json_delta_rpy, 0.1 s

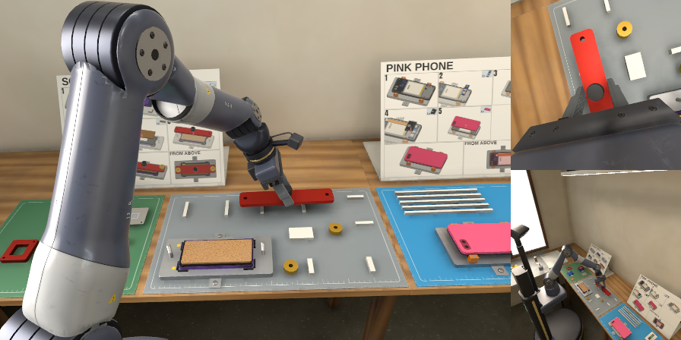R 419 -380 49, -8 -41 -91, -98 18 1, 43. Base. Camera -196 -207 596, 79 -13 -60, -20 -98 -4

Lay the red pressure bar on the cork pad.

{"arm": {"position": {"x": -8.0, "y": 13.2, "z": 15.8}, "grip": 0.30}}
